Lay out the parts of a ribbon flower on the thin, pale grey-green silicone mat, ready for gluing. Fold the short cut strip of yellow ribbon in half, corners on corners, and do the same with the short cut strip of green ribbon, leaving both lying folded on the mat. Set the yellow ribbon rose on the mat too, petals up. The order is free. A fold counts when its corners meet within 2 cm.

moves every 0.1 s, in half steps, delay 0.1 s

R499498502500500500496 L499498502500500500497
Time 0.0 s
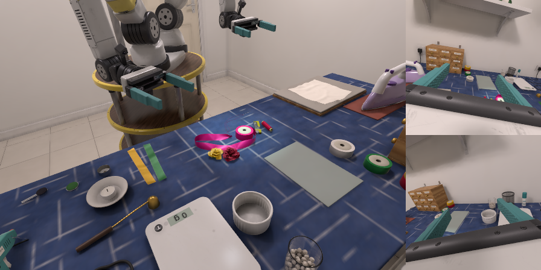C534 R480557379579513440439498420110e420461430 L558544490541507409409505459110e514455571

R484496501502502501500 L490504493501504498500
R464494498505506504488 L476510479504510498491
R444492495508512506500 L460520460506516499500
R425490493510516507482 L444528442510524497494
R412490490512518507500 L434534432512528497500
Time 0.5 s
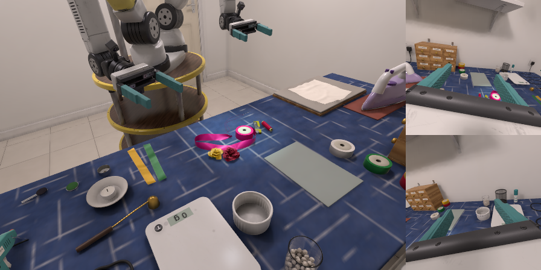C534 R473556378575517436436499423098e419458434 L553547484535509407406506466101e516456568

R409488491512518507493 L429534428512530497494
R409490493511518509500 L430536426512530497500
R410492496513518510493 L428536427512532497493
R407492499513518510500 L428536427512532497500
R406494504513520510496 L429536428512530497494
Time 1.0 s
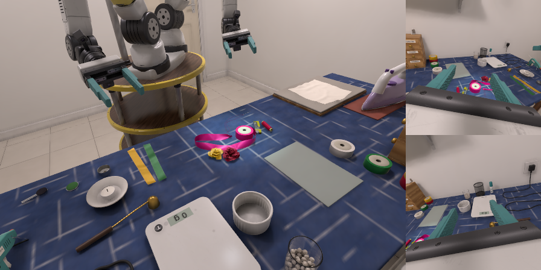C534 R446554375560532427422502437077e417449447 L532558461504521402401512498082e519460556

R408496508514520508500 L428536430512530497500
R407496512512518507496 L430538431512530497494
R409498516511518509500 L430536431512530497500
R409502521513518510496 L430536431512532497494
R412502523513518510500 L431536432514530495500
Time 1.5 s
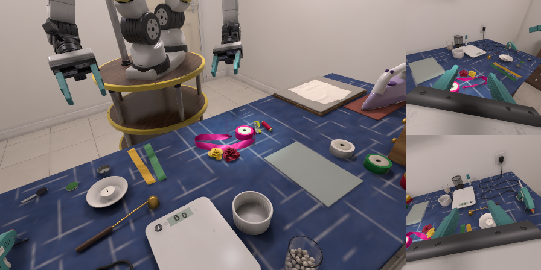C534 R421554378544545422412502452065e418444457 L513568441477532408405514528064e520466541

R412502523513518510500 L430536431514530495493
R423500522510516507500 L430536431512530497500
R441500518508512506500 L431536432512530497494e482534425
R464500510505508504500 L431536432512530497500e474536422
R486500505 L433536433511530496493e470540421
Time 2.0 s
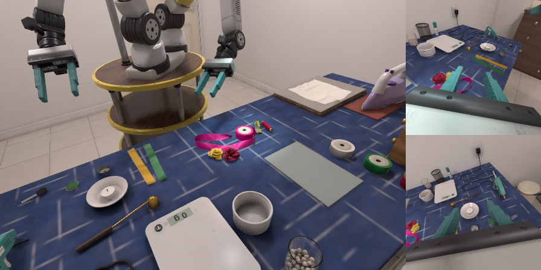C534 R401554383529555422406500465065e418442463 L494579421453544423418511557051e517474522

L435536437511530496500
L436536438514532495500
L438540440514530495500
L439544441511526496500
L444550445510526497500
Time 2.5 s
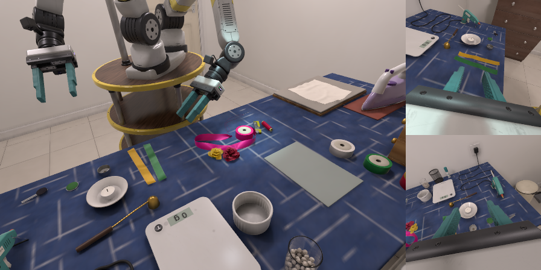C534 R401555383528555422406500466065e418442463 L478589405436553444437506577044e506487500

L449554448510526497497
L458550460508520496500
R498498503 L469536471504514498500
L482520484503508500500
hold
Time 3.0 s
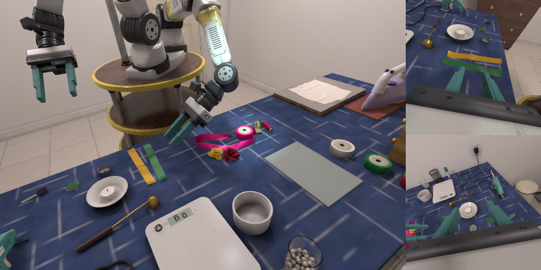C534 R401555383528555422406500466065e418442464 L465603391427559464456500590041e495509484

hold
hold
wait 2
L499498502
R498498503 L498496503
R498496503
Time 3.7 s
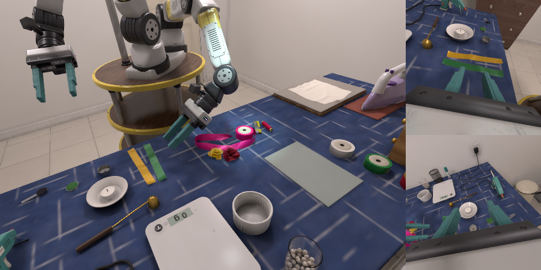C534 R401555383528555422406500466065e418442464 L465604391427559465456500590041e494511483

hold
hold
L496498502
L484504498
L469510491
L453518486
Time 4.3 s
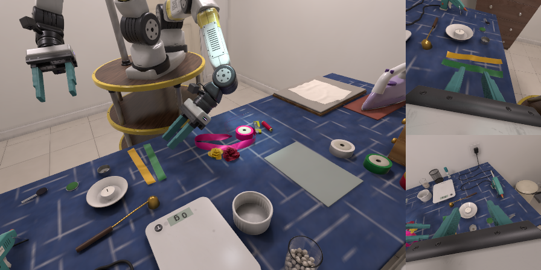C534 R401554383528555422406500466065e418442464 L464603391427559465456500590041e493511483

L447520484
L453520486
L466520489
L479520494498498499500
L487520497
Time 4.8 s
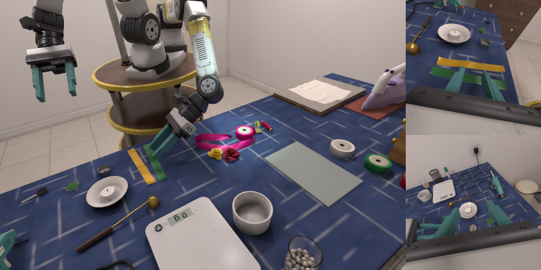C534 R400554383528555422406500466065e418442464 L452610387427559465456499590041e488516479

L492522501
L494518501
L497510500
hold
hold
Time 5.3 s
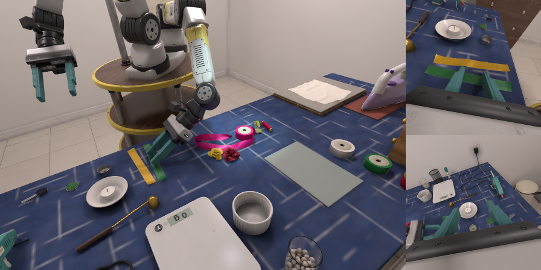C534 R401554383528555422406500466065e418442464 L449614386428559464456500590041e487520478

L500502503500500500490
L500500503499500502490
L500500503499500502490
L499500504499500502500e495506496
L500500503499500502500
L499500502499500502490
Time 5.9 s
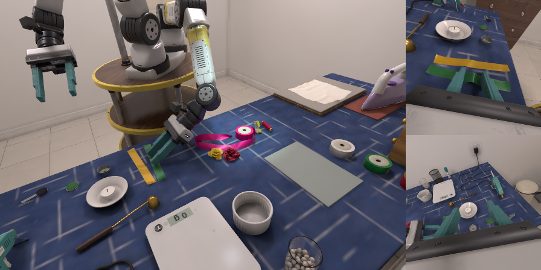C534 R401554383528555422406500466065e418442464 L450614386427557464456500590031e487520478

L499500502499500502490
L500500503499500502490
L500500503499500502490
L499500502500500500490
L498500503500500500490
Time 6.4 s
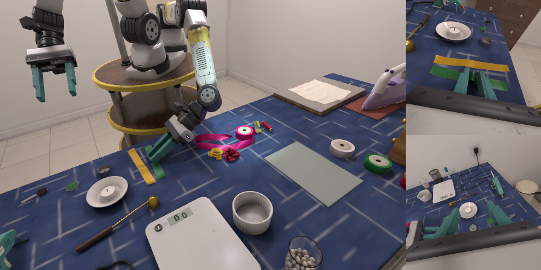C534 R401554383528555422406500466065e418442464 L450614386425555463456500590019e488521478

L498500503500500500494
L498500503500500500494
hold
hold
hold
L500480503500496500500
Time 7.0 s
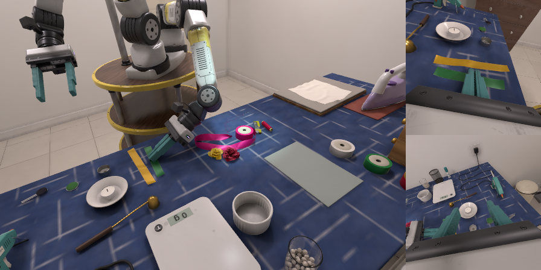C534 R401554383528555422406500466065e418442464 L450614386425555463456500590002e488521478

L502458501502492501500
L506430499502488504500
L507412500501484506500
L512400497501480506500
L519402495502478507500
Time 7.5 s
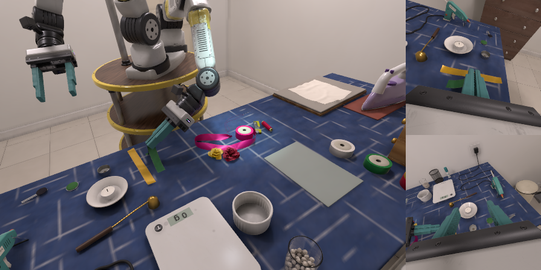C534 R401554383528555422406500466065e418442464 L451598385428553455446497584002e490508482

L533418490503476510500
L547436485501474511500
L555456481503470512500e515474519
L556472480504468511500
L561486479504468511500
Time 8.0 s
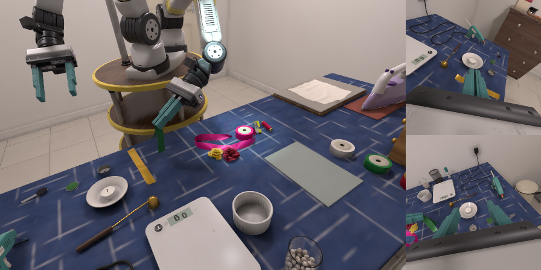C534 R401554383528555422406500466065e418442464 L463580381437548439427489567002e494493490

L568492477501468511500
L574498476501466511500
L575498477501466511500
L574496476501466511500
L574498476504468511500
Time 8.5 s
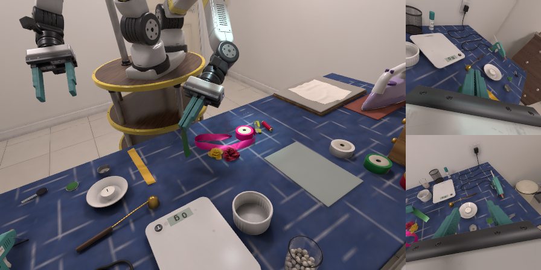C534 R401554383528555422406500466065e418442464 L481579374452544425413479544002e501493493

L575498477504468511500
L575498477501466511500e512512501
L577498478501466511500
L575498477503466510500
L575498477503466510500
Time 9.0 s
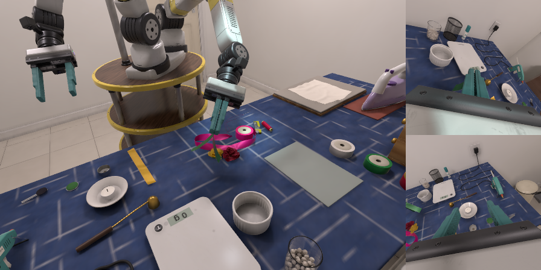C534 R400554383528555422406500466065e418442464 L504579367475543413406467511002e505496494

L573500480501466511500
L572502482501466511500
L572504482503466510500
L571510479504466511500e489528481
L571520479503468512500
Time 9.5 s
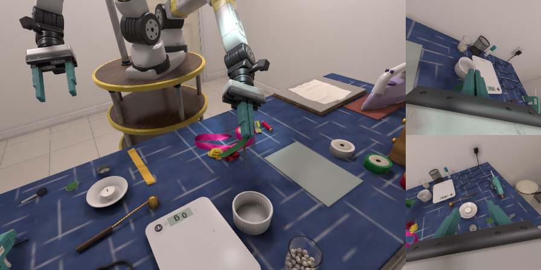C534 R401554383528555422406500466065e418442464 L523580361496544410411458484002e507501493

L567526481503468510500
L559530485501470508500
L543522487501476506500
L529516492502484504500
L512506497500492503500
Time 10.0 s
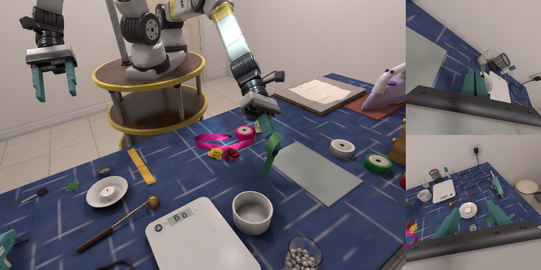C534 R401554383528555422406500466065e418442464 L541588356517547413424451458002e504512488

hold
hold
hold
hold
hold
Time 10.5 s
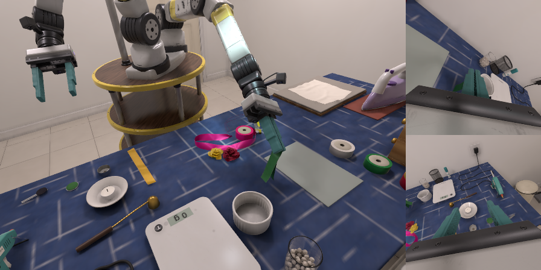C534 R400554383528555422406500466065e418442464 L542589355518547414425450457002e503514487

hold
hold
hold
hold
hold
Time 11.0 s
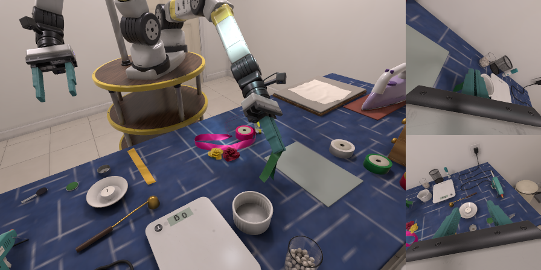C534 R401554383528555422406500466065e418442464 L542589355518547414425450457002e503514487

L511506509496500505500
L523516515493500510500
L535518524494500511500
L538514526497500508500
L545510530
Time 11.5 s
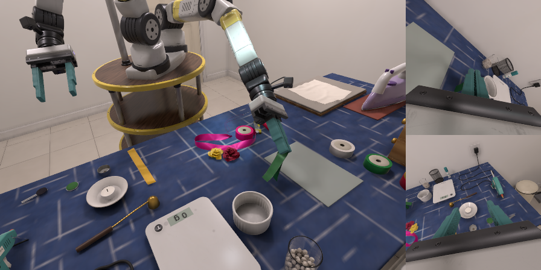C534 R401554383528555422406500466065e418442464 L548592358516545412429444458002e510518491

L544510531497500500500
L546508533
L541512532
L541514532501500498500
L538516529504500495500
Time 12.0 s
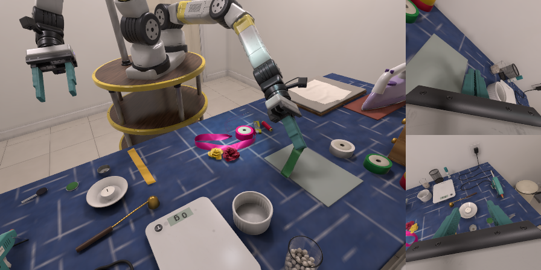C534 R401554383528555422406500466065e418442464 L560595365516544412429443459002e521524499

L536520525505500491500
L535522524506500489500
L530526523508500486500
L523528520509500485500
L519528515509500485500
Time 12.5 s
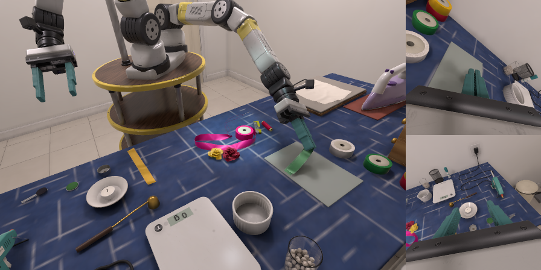C534 R401554383528555422406500466065e418442464 L571603372520548415424453456002e523527500

L516524512508500486500
L510522510507498488500
L505518509506500489524
L502510507503500492500
hold
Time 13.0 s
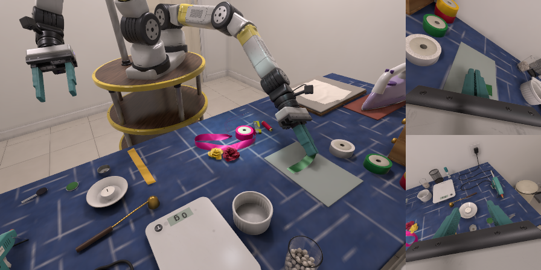C534 R401554383528555422406500466065e418442464 L574609374525551418419465453002e523532499

hold
L496498505
hold
hold
hold
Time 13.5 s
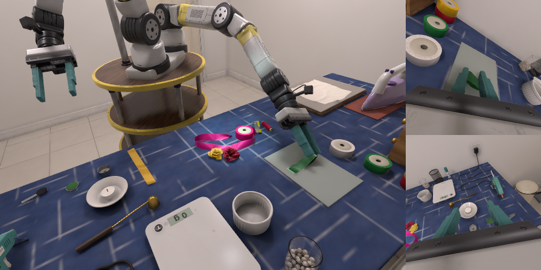C534 R401554383528555422406500466065e418442464 L575610374526551418419466453026e523533500

hold
L494478508498502499500
L490454513500506497500
L481434515500510497500
L462430516500516497503
L436440514499526494500
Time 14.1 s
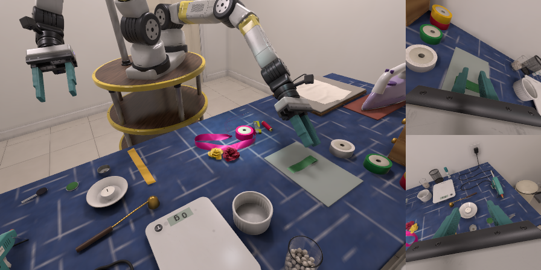C534 R401554383528555422406500466065e418442464 L572599375522551417416467458026e525524502

L413456509499534492505
L397472506499536492500
L388480508499536492500e492460504
L386488511499538492500
L387494512499538492504
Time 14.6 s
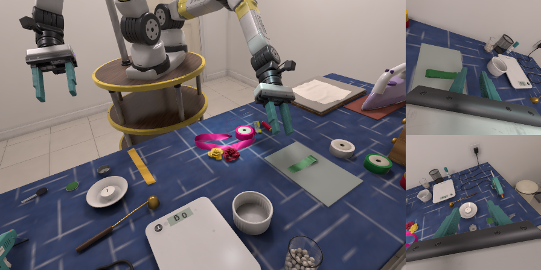C534 R401554383528555422406500466065e418442464 L550590377502549413405473483031e526509507

L386500514499538492500
L385502515499538492500
L387504516500536490500
L388502518500536490503
L387502516499538492500
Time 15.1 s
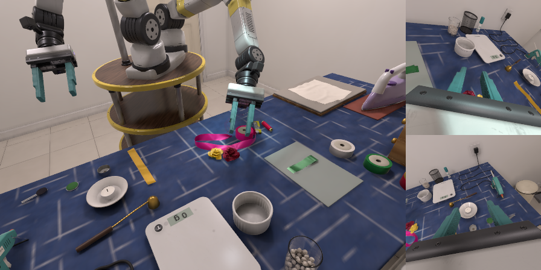C534 R401554383528555422406500466065e418442464 L517590380475550417403483520038e523503506

L389502516499538492500
L391502517499536492500
L391502517499536492503
L394504517499536492500
L397508516499536492500
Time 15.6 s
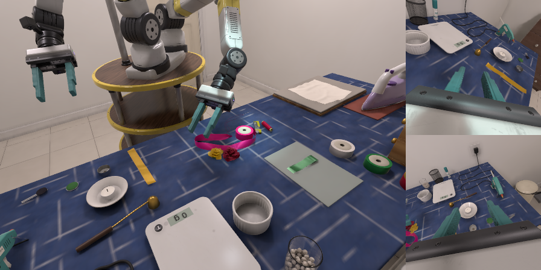C534 R400554383528555422406500466065e418442464 L487592384452552430415492552041e515500501

L399518516500536490500
L402528516500536490500
L407540517499534492500
L415548515500532493500
L436540511499526494500
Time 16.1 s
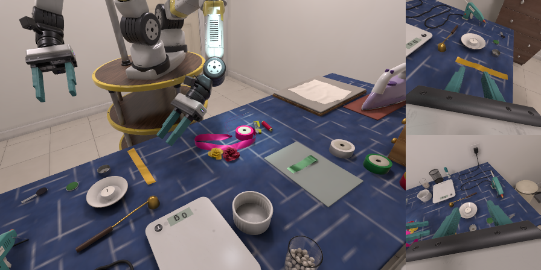C534 R400554383528555422406500466065e418442464 L463598388437556446434498575041e504502491

L457526507498518496500
L480514507500508497500
L492502504
hold
hold
L485502493
